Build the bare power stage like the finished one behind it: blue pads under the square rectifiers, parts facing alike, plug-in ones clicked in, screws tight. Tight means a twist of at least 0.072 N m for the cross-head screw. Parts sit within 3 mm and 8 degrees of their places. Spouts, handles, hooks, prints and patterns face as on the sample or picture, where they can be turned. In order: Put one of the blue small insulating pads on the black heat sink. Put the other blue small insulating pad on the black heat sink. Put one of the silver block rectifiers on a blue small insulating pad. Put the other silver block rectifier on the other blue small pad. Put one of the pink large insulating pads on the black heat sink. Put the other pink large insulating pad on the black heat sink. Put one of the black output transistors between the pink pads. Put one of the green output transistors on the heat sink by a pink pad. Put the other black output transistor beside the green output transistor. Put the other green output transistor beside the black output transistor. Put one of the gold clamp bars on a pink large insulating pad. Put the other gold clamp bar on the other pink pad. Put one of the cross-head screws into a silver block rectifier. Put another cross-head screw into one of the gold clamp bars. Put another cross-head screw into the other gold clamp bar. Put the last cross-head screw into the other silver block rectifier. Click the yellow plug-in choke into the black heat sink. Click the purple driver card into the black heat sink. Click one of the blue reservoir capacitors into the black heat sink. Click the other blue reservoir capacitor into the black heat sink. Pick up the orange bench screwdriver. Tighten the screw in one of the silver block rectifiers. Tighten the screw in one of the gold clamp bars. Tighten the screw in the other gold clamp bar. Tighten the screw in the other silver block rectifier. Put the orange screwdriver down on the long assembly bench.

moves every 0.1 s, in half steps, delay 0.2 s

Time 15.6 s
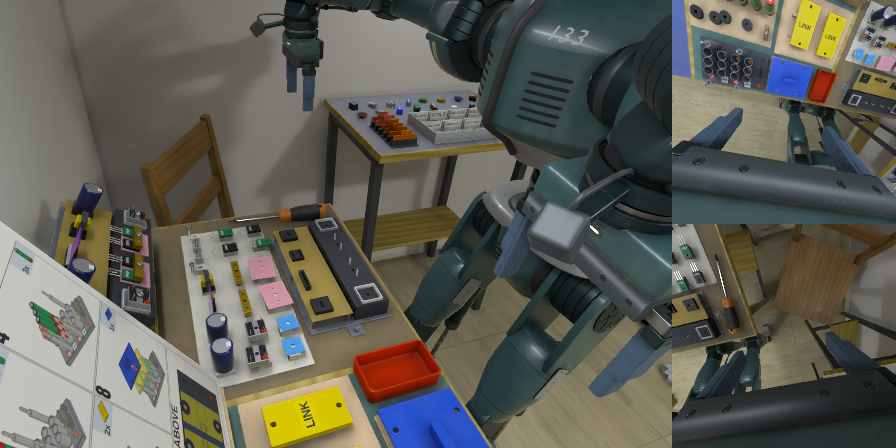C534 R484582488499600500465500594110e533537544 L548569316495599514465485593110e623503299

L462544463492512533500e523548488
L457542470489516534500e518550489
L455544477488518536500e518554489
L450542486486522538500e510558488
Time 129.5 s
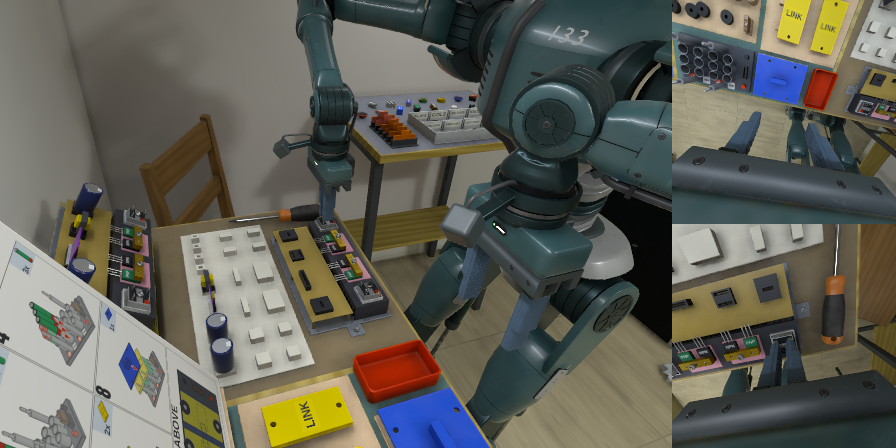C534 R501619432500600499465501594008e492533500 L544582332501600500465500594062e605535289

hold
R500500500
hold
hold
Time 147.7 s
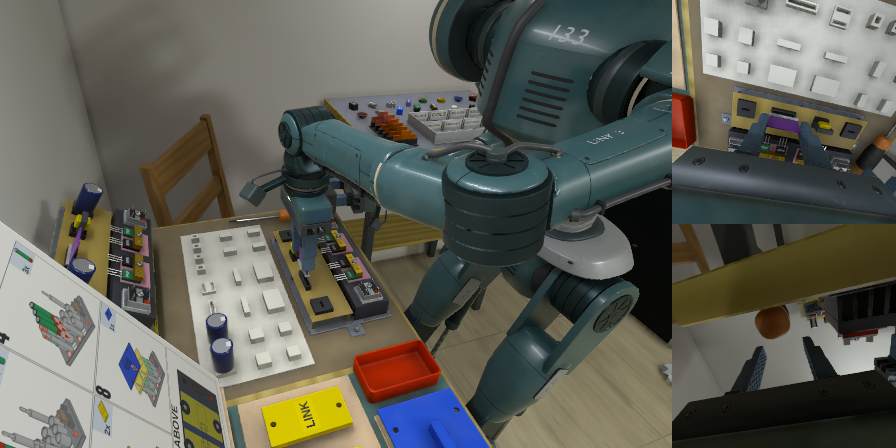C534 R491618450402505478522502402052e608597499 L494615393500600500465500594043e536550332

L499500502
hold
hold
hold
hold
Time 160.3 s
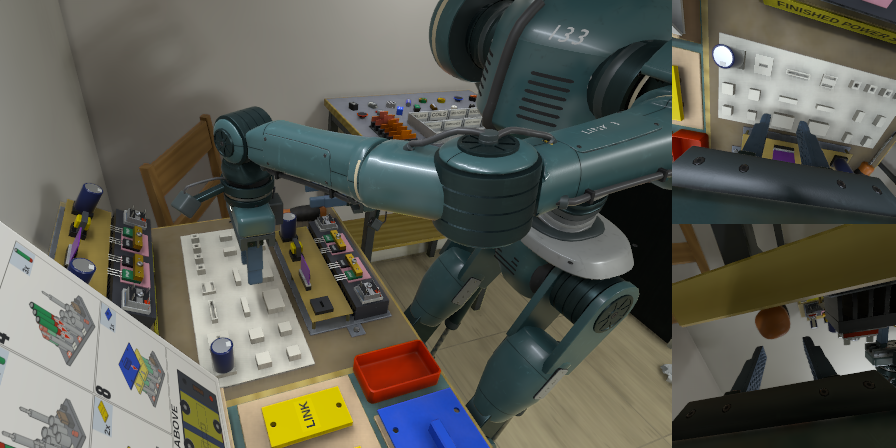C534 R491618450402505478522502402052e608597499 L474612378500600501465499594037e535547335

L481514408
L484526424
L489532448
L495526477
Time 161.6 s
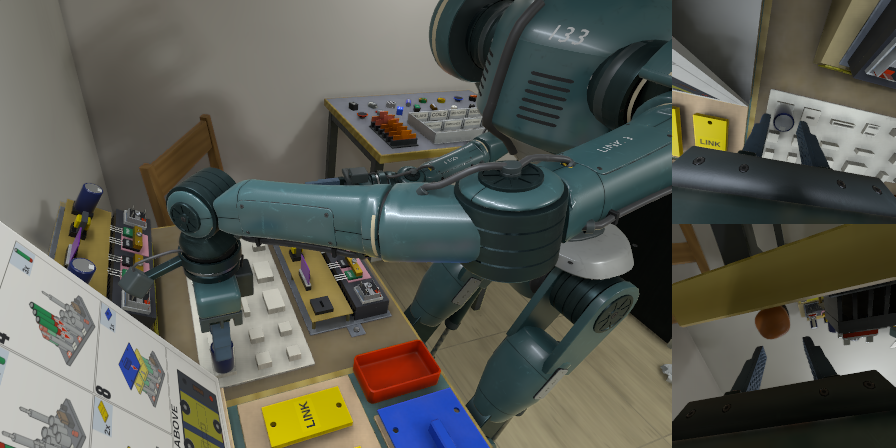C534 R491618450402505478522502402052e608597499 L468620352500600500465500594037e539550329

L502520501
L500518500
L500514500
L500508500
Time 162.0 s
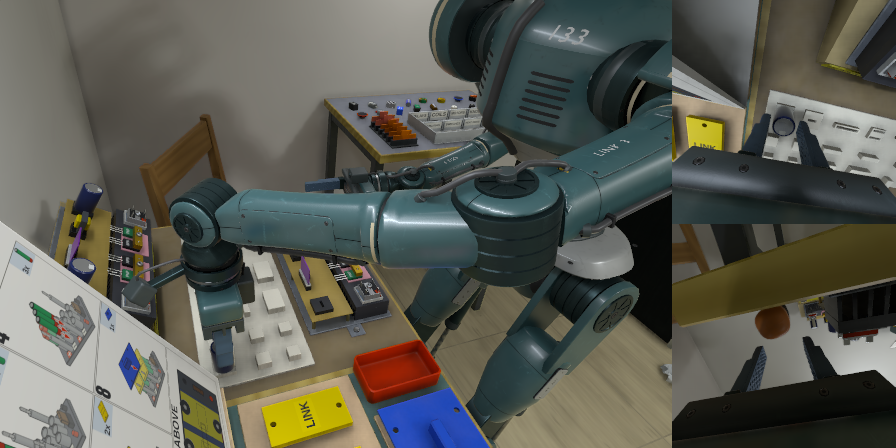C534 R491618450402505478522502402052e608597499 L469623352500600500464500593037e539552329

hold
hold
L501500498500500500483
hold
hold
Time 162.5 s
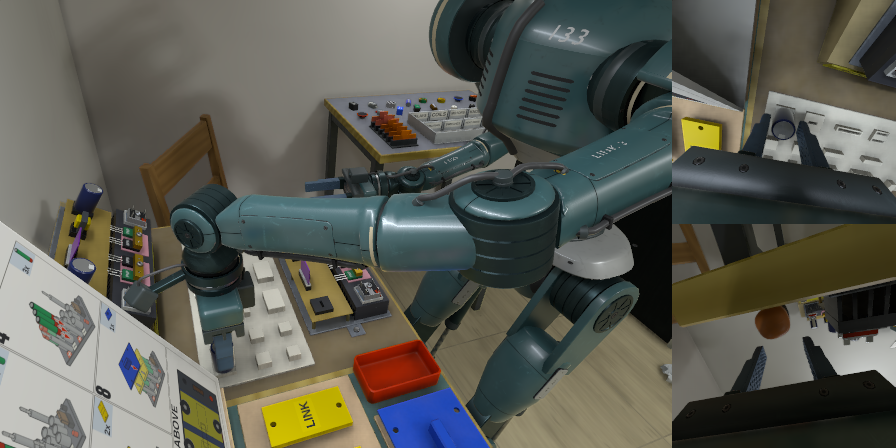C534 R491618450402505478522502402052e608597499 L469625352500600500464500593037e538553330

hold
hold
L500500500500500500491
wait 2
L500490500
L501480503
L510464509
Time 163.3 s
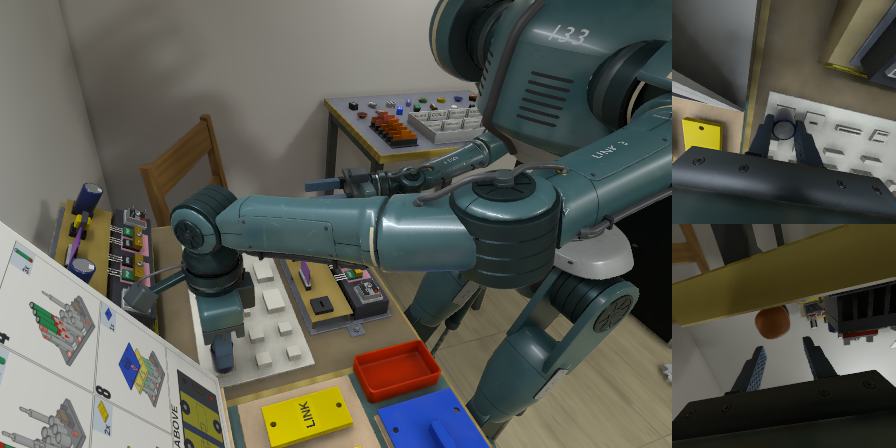C534 R491618450402505478522502402052e608597499 L469625352500600500464500593028e539553330

L523454520
L545458537
L563470554
L573482561
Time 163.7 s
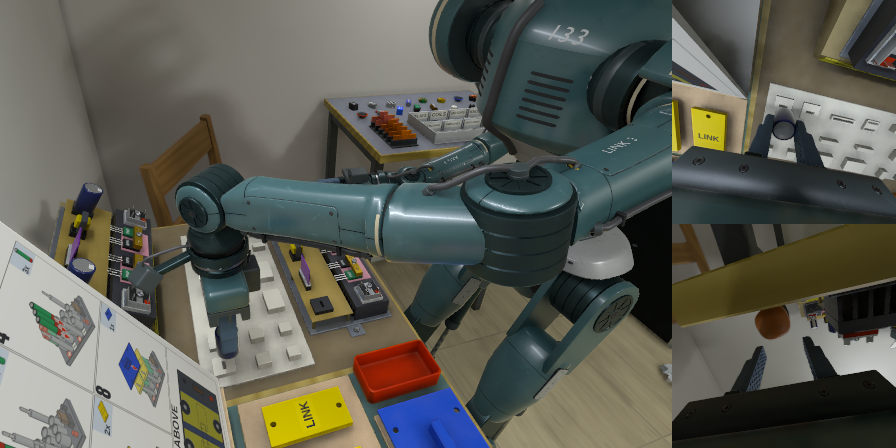C534 R491618450402505478522502402052e608597499 L471617354500600500464500593028e540549326

L576492564
L579500567
L574502564501502498500
L563508554
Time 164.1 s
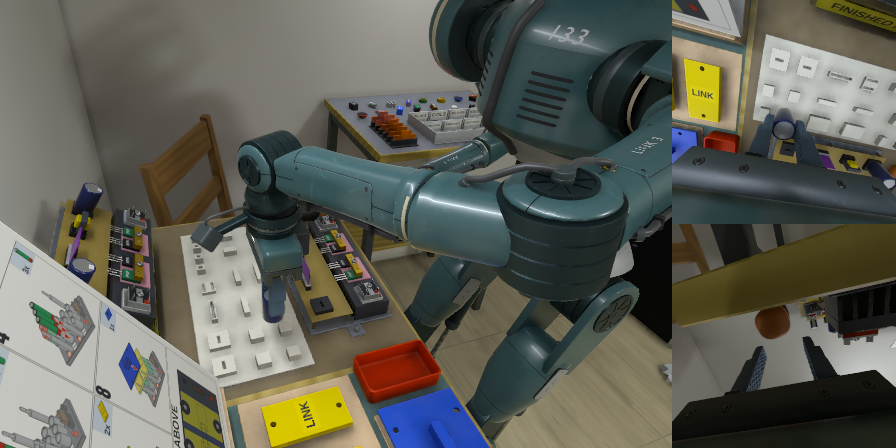C534 R491618450402505478522502402052e608597499 L487613367499600500464500593028e544547319

L548514540
L526518523
L510516509
L501510503
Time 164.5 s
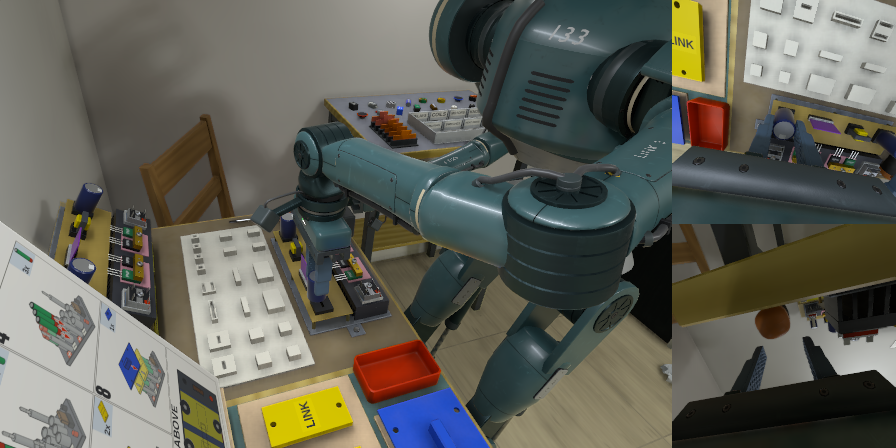C534 R491618450402505478522502402052e608597499 L501614378500600500465500594028e545548319

hold
hold
hold
hold
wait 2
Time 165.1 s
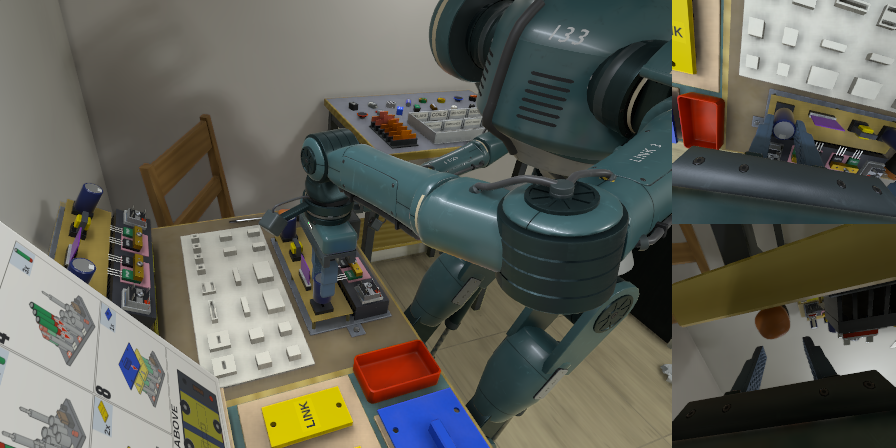C534 R491618450402505478522502402052e608597499 L502617379500600500465500594028e545549319

L500506500502500501500
L500510500
L500518500
L500522500
L500528500500502500500
L500536500
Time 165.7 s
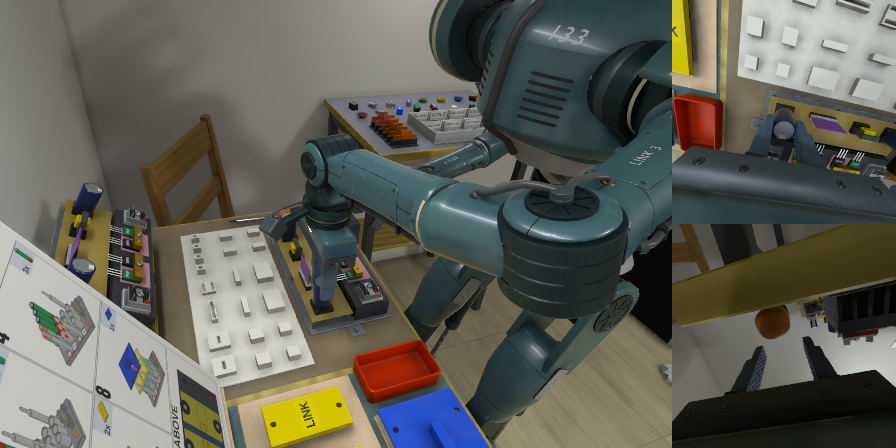C534 R491618450402505478522502402052e608597499 L502619379500600501465499594028e545550319

L500536500
hold
hold
L500520500
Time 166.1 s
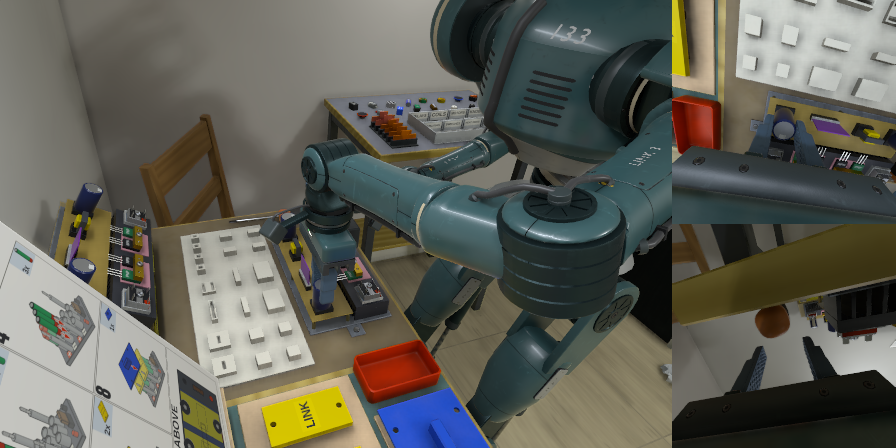C534 R492618450402505478522502402052e608597499 L502620379500600500466500594028e545551319

L500512500
L500504500
L500498500
L500496500
hold
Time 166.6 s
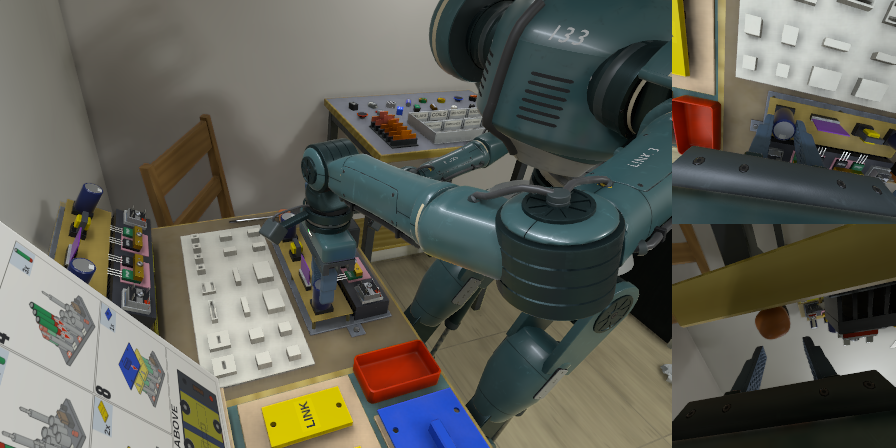C534 R491618450402505478522502402052e608597499 L502620379500600500466500594028e545551319

hold
R498512499500500500494 L500496500501500498510
R496524501 L500494500501500498506
R496534501 L500486500
R496544501500498500500 L502478501500500500500
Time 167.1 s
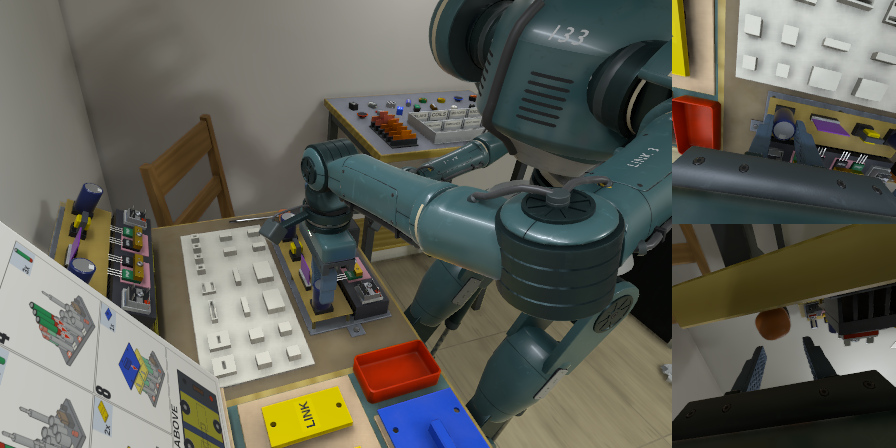C534 R491619450402505479522502402048e608598499 L502620379500600501466500594028e545551319

R498540499 L503468499
R500530500500500500474 L507460492
L523452474
R500504500 L541446456
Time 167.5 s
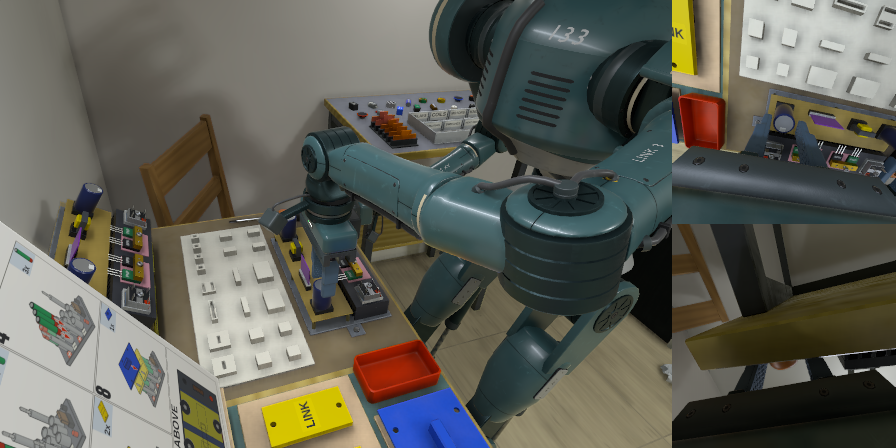C534 R490627450403505478523502403046e602599504 L502615379500600501466500594034e545548318

L554450442
L562456432
L565460428
L567462429
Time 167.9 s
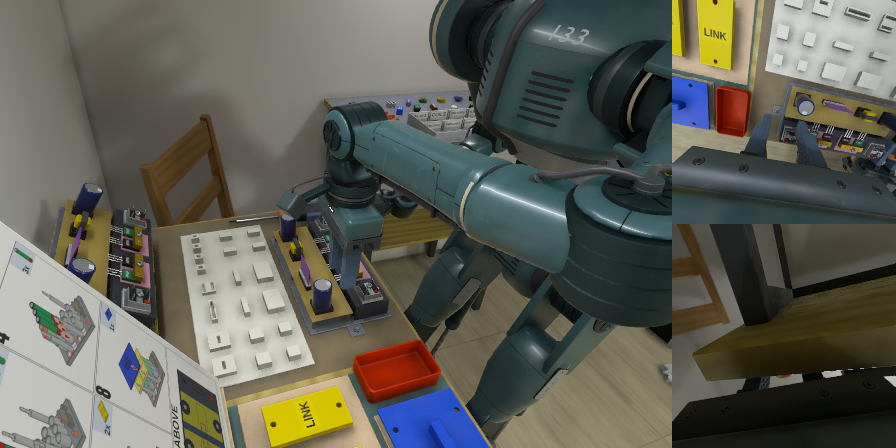C534 R490629450403505478522502403032e600600505 L510604370500600501466499594034e553543309

L567460427
L567460427
L565460428
L562460430
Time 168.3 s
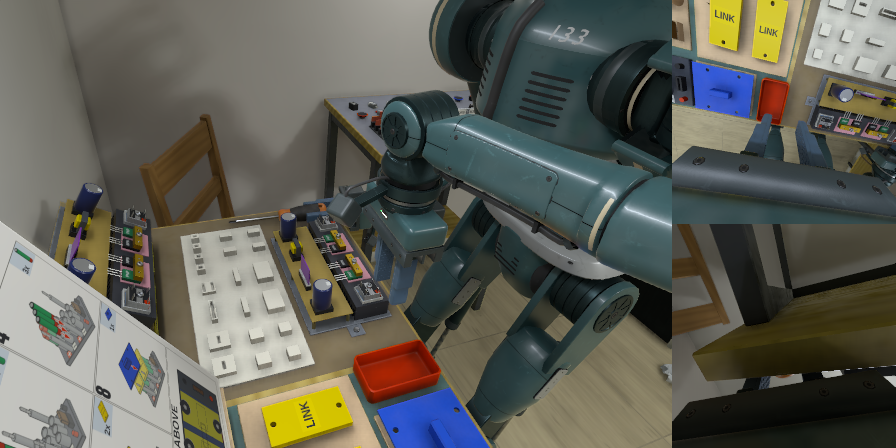C534 R490629450403505478522502403032e601600505 L524595354499600501466499594034e573538296

L559464433499498497500
L554468442
L539478458
L524486472
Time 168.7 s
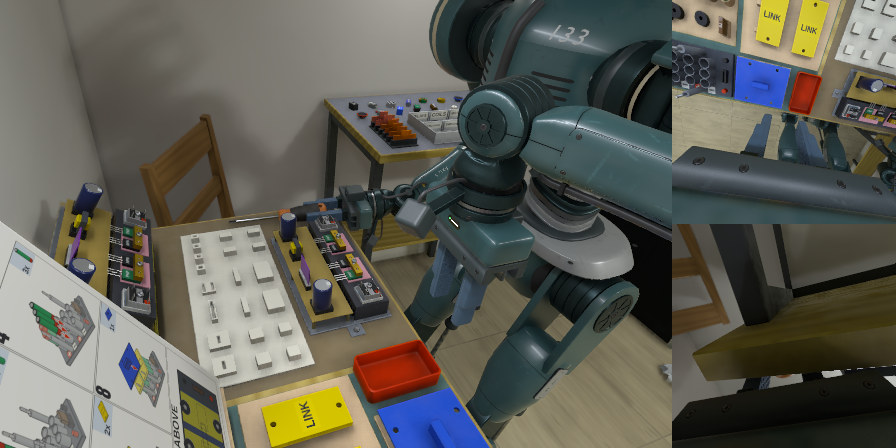C534 R490629450403505478522502403032e601600505 L538586338500600500465500594034e595536289

L510494488
hold
L500500500
hold
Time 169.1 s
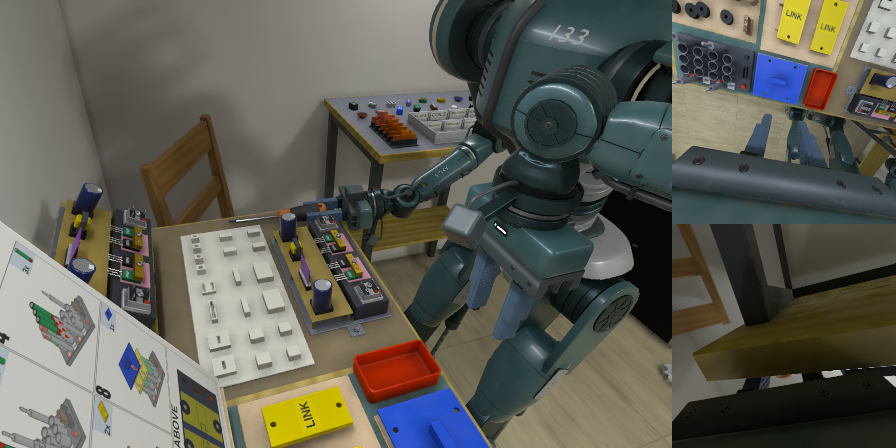C534 R490629450403505478522502403032e601600505 L544582332500600500465500594034e605535289

R500500500
R499488497
R497474497502496501500
R489456488510488503500
R479446481517482505500
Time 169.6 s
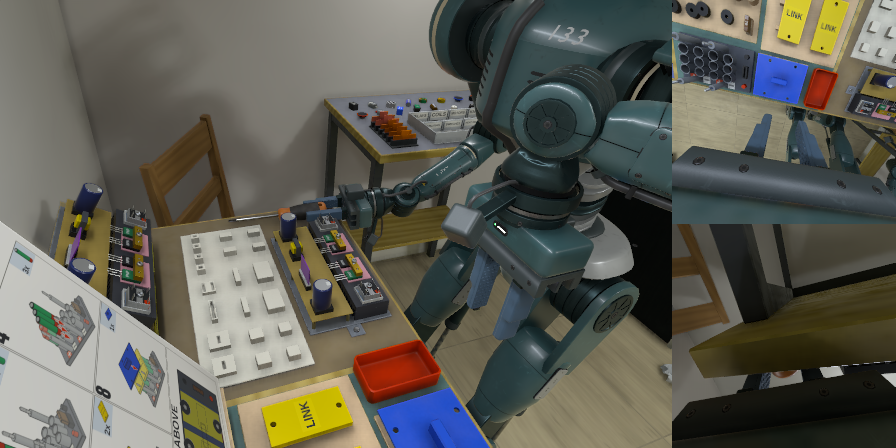C534 R490627450403505477523502403032e601600504 L544582332501600500465500594034e605535289

R474446475521478507500
R473452473522474509500
R475458473522474509500
R478460476523474507500e496524440
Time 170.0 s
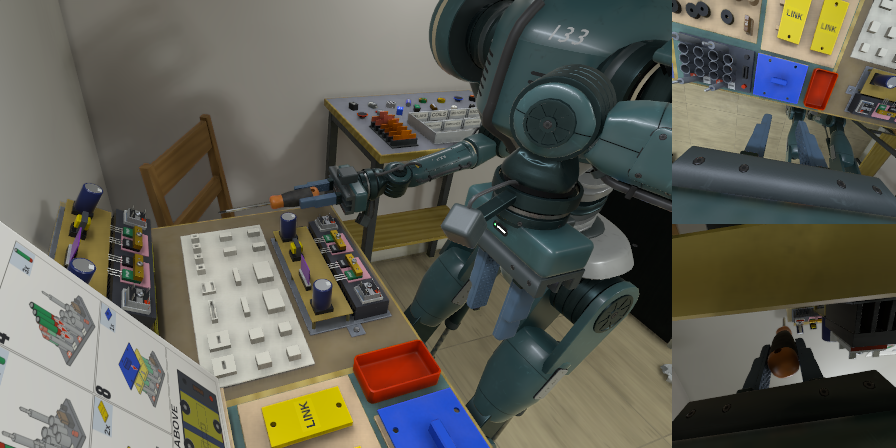C534 R486617446407506464536516408032e603600500 L544582332500600500465500594034e605535289

R480462477523474507500e480522464
R482464477523474507500
R484464478523474507500
R484466478523474507500
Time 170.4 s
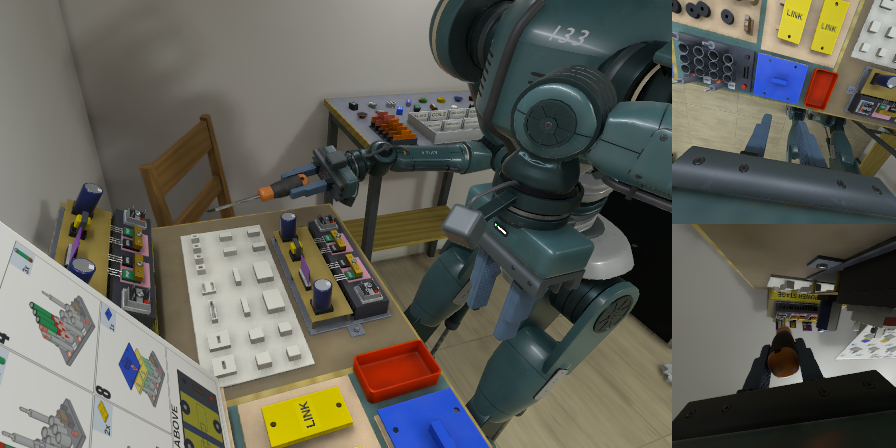C534 R481608441415509448552534421032e601605489 L544582332500600500465500594034e605535289

R486468479523474507500
R487468481522474509500
R491470482520474509500
R493470483521474507500
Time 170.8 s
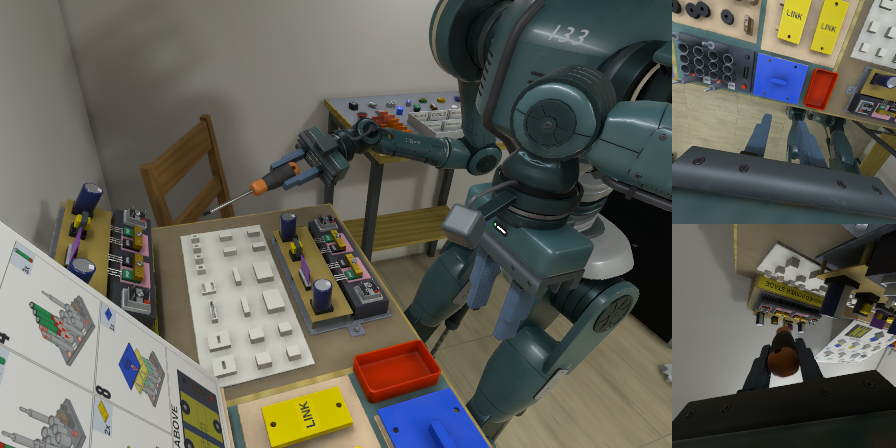C534 R477601436427516434564549441032e590609493 L544582332500600500465500594034e605535289

R492472485523474507500
R494474486523474507500
R496476486523474507500
R496474486523474507500
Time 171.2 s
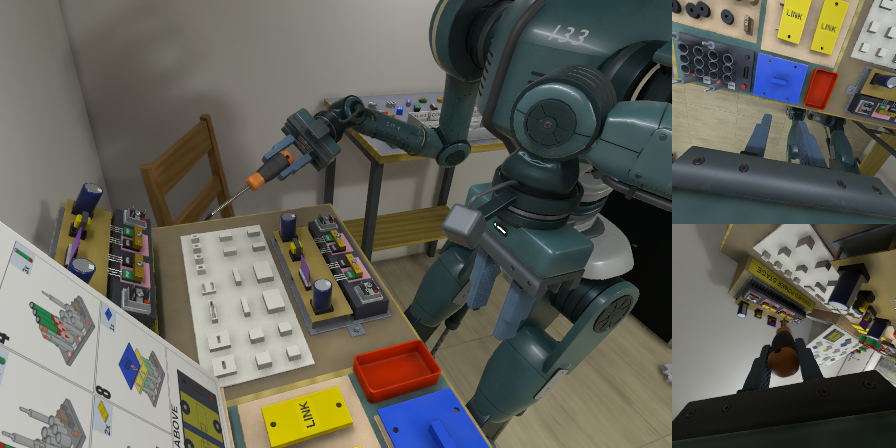C534 R475595433440525424570561464032e575609502 L544582332500600500465500594034e605535289

R498476487523474507500
R499478489522474509500
R503480490520474509500
R503480490521474507500
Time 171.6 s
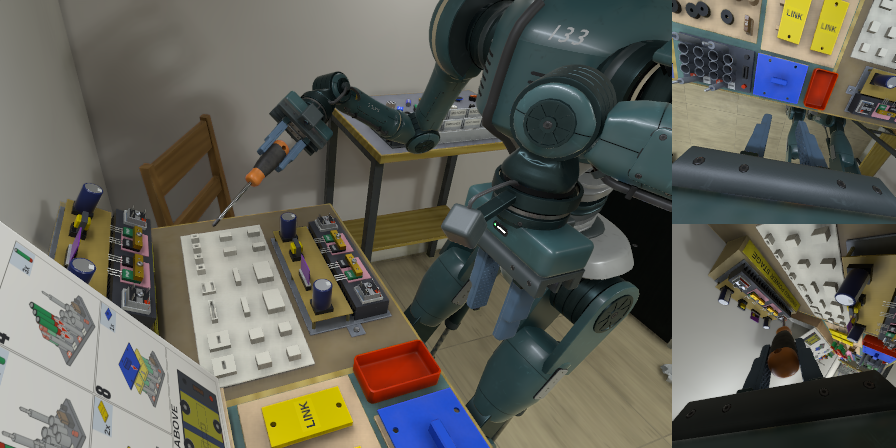C534 R475589430454537419571569491032e557606511 L544582332500600500465500594034e605535289

R502480492523474507500e431470512
R506482494523474507500
R508482494523474507500
R508484494523474507500
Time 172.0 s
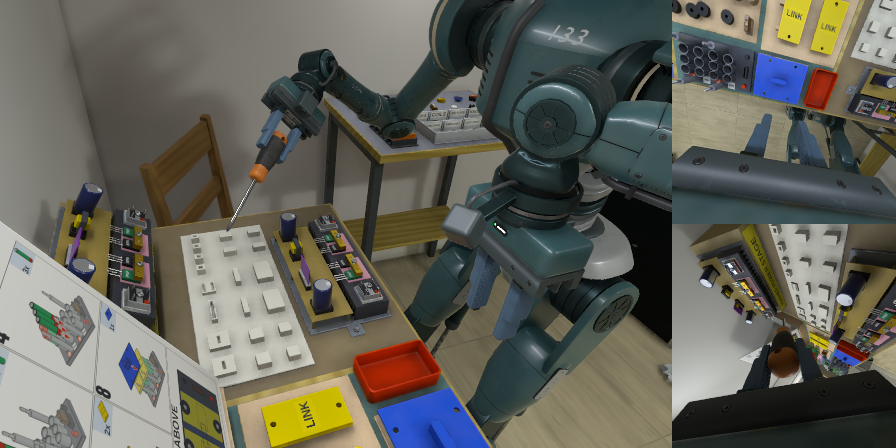C534 R475585428468549419567572517032e542599515 L544582332501600500465500594034e605535289

R508484496523474507500
R509486497523474507500
R511486497522474509500
R513486500522474509500
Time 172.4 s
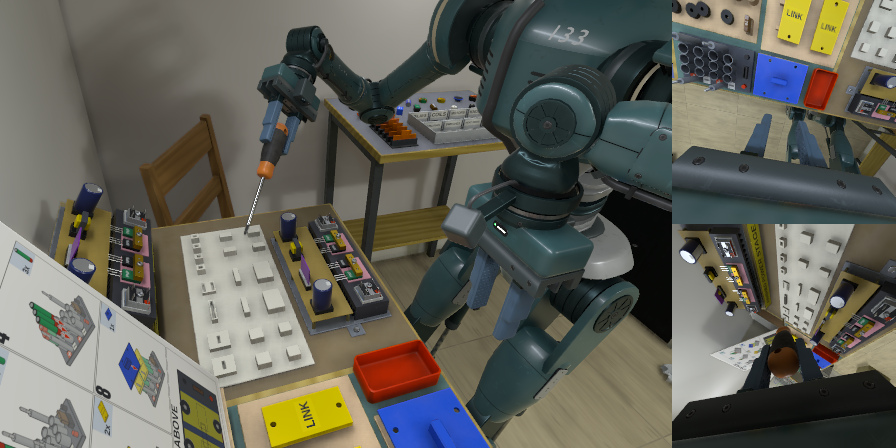C534 R477582427480562424557570542032e529591517 L544582332500600500465500594034e605535289

R515488500523474507500
R515488500523474507500
R516490501523476507500
R518490504523474507500
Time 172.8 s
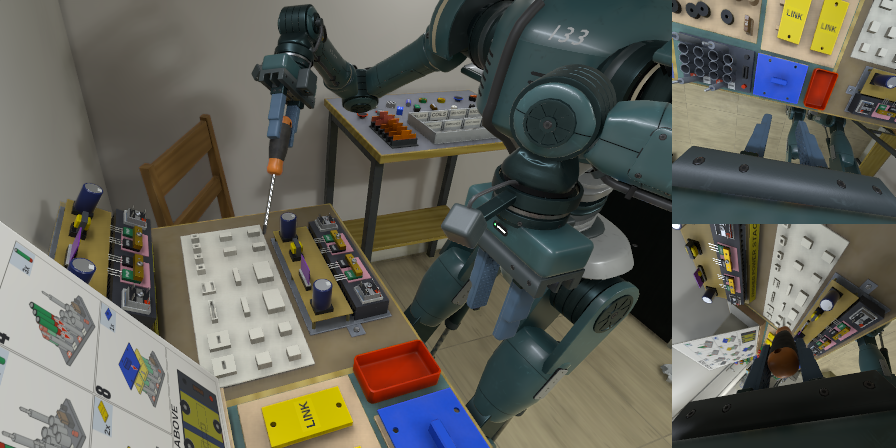C534 R480579427491574434543563565032e518584515 L544582332500600500465500594034e605535289

R518490504521474507500
R518490504523474507500
R522492505523474507500e468460490
R523494505523474507500e469450499
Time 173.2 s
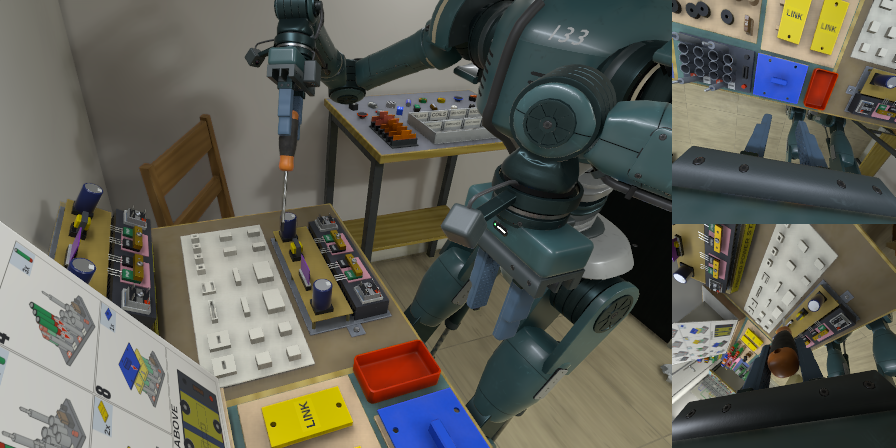C534 R484577428498585447525552582032e510578511 L544582332500600500465500594034e605535289

R523494507523474507500e472454495 L500500500
R523494507521476507500e475456488
R525496506523474507500e476458490
R525496508523474507500e477458486
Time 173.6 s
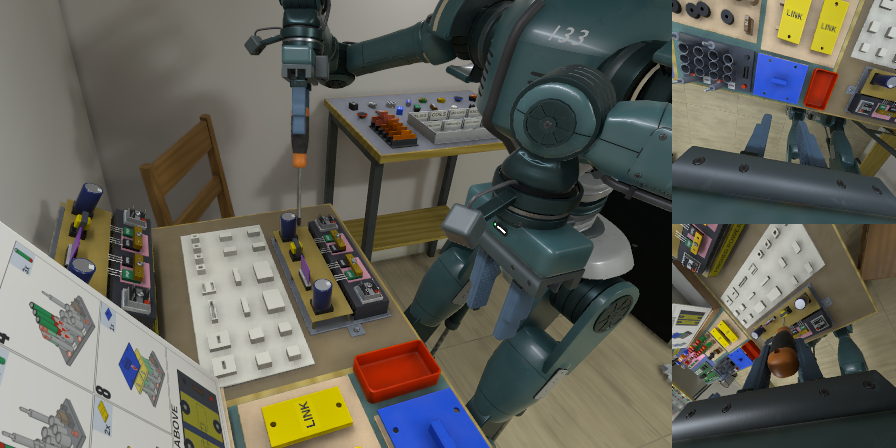C534 R489576429502593463506537593032e503568509 L544582332500600500465500594034e605535289

R527496509523474507500e479462487
R529496509523474507500e480462485
R530498510523474507500e481462481
R529498509521476507500e483462480
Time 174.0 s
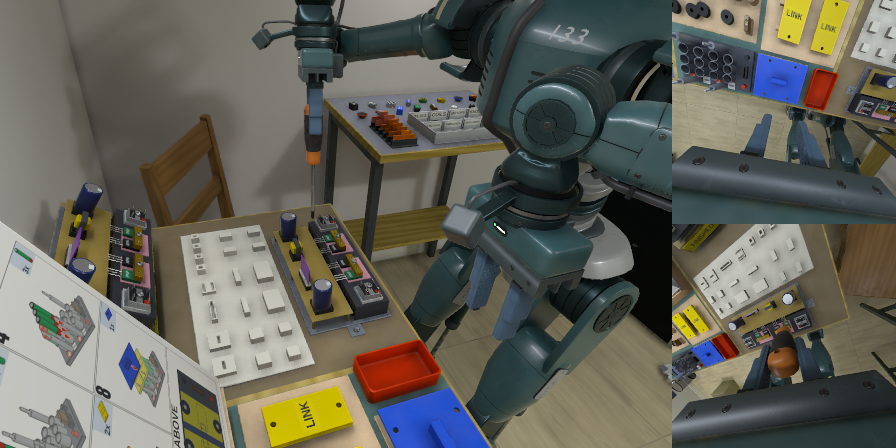C534 R495575431503598481485519597032e498559506 L544583332501600500465500594034e605535289

R525502508519480506500e486466485
R521506507515482505500e490470486
R511504504508490502500e495484494
Re499494502
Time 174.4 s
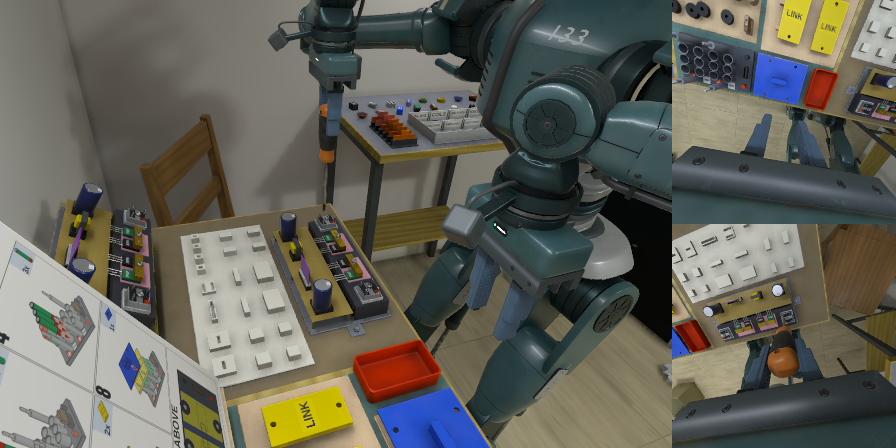C534 R501575432500600497468502595032e494551502 L544583332501600500465500594034e605535289

R499500502500500500500
hold
hold
hold
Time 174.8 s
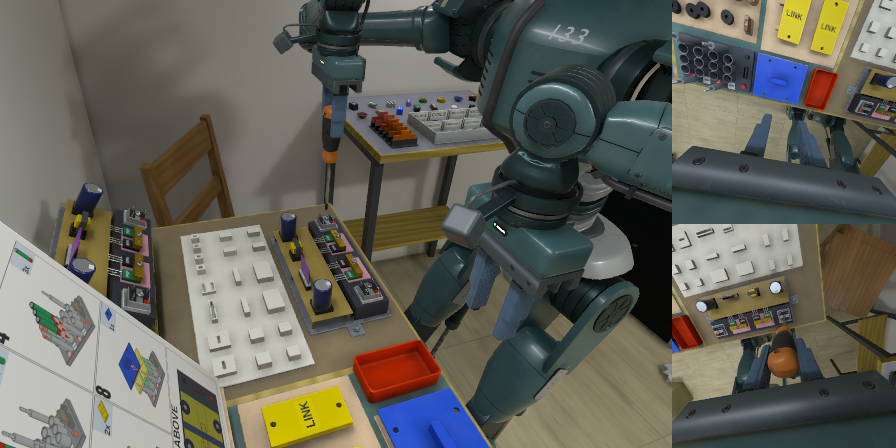C534 R502576433499600499465500594032e494549502 L544582332500600500465500594034e605535289

hold
Re500488506
Re500468513
Re501450515
Re503444516
Re504446514 Le502498501
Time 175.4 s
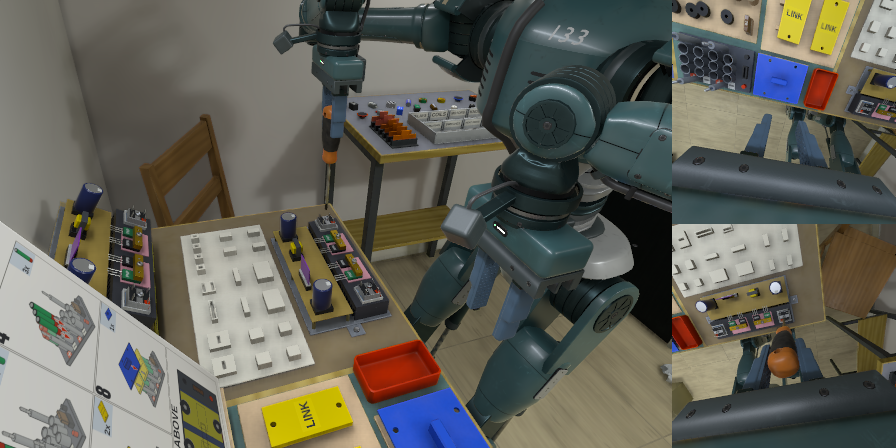C534 R502576433499600499465500594032e494545503 L544583332501600500465500594034e605535289

Re506450513
Re508448509
Re509446505
Re509456505
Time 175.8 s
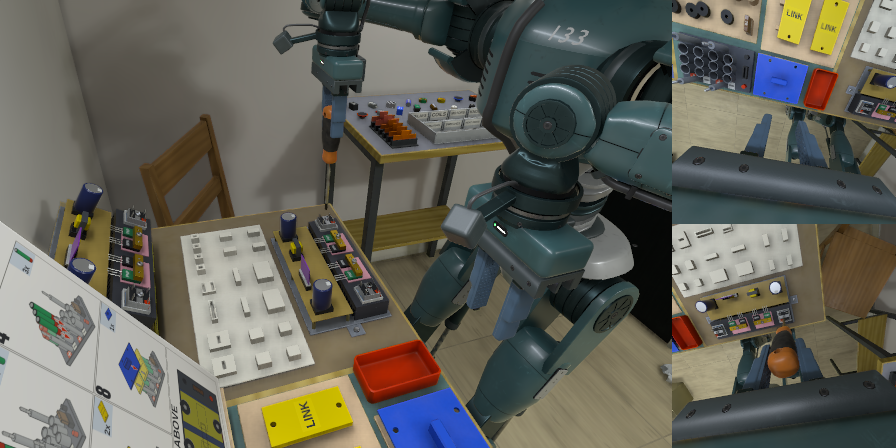C534 R502576433499600499465500594032e495534506 L544582332500600500465500594034e605535289

hold
hold
hold
R500502500500488500500
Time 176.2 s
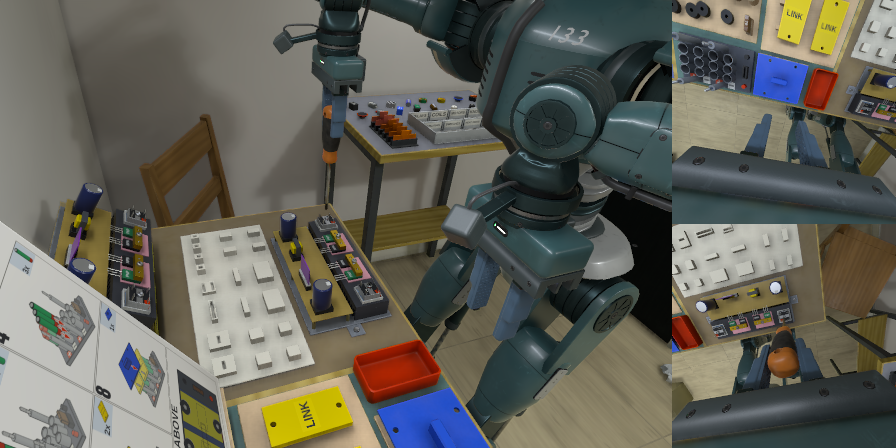C534 R502576433499600499465501594032e496525507 L544583332501600500465500594034e605535289

R500502500502476501500
R500502500503472499500
R500504500501472498500
R502504501500472500500
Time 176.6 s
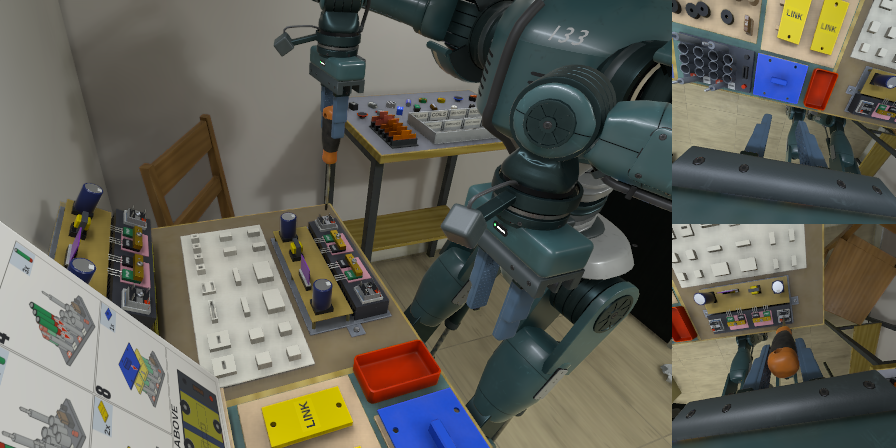C534 R502576433499600500454500589032e496526507 L544582332500600500465500594034e605535289

R502502501500470500500e500500500
R500502500500472500500
R498502499500472500500
R500504500500472500500
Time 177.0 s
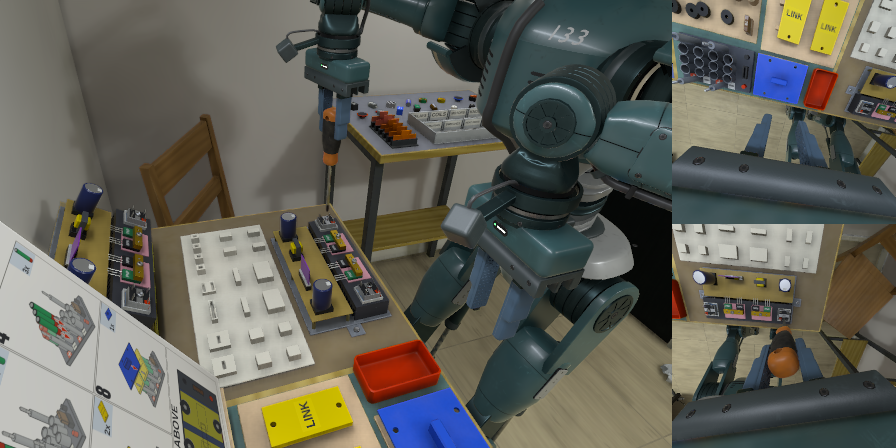C534 R502577433500600500436500577032e496527507 L544582332500600500465500594034e605535289

R500504500500472500500
R500502500500470500500
R500502500500470500500
R500502500500472500500
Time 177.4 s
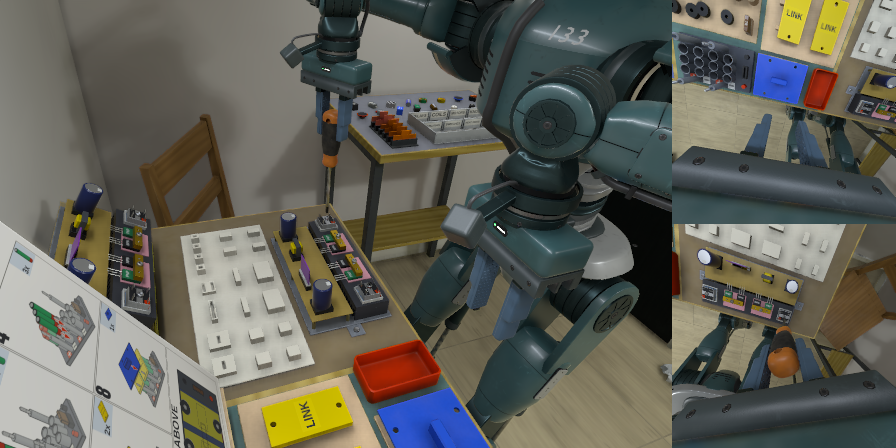C534 R502578433500600500421500561032e496528507 L544582332500600500465500594034e605535289

R500502500500472500500e501496498
R500502500500472500500
R500502500500472500500
R500504500500472500500
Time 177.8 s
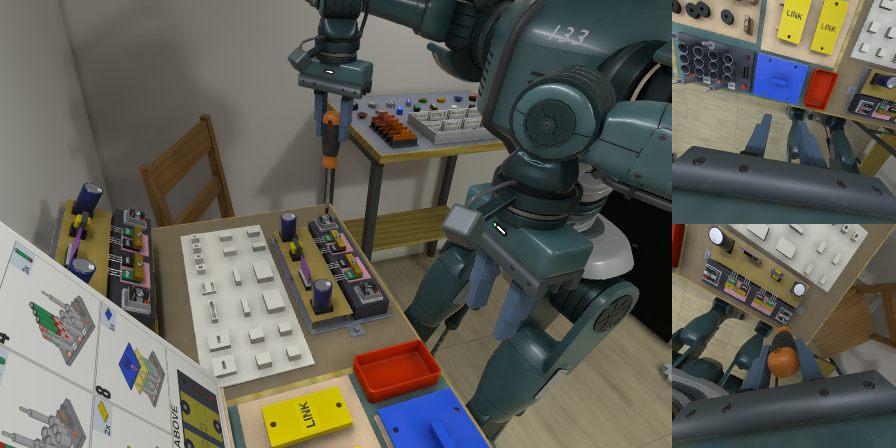C534 R502578433499600500409499542032e496528507 L544583332501600500465500594034e605535289

R500504500500474500500
R500504500500484500500
R500504500
R500508500
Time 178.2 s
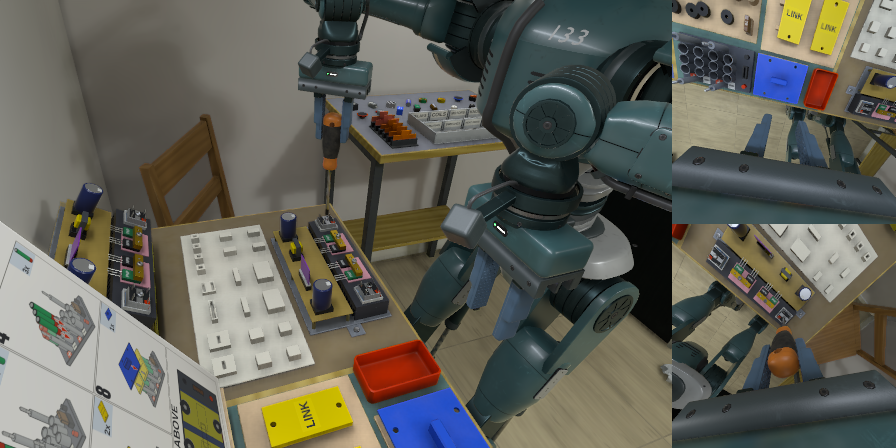C534 R502579433499600500403499523032e496529507 L544582332500600500465500594034e605535289

R500512500500508500500
R500508500500546500500
R500506500500586500500e501496503
R500506500500606500500
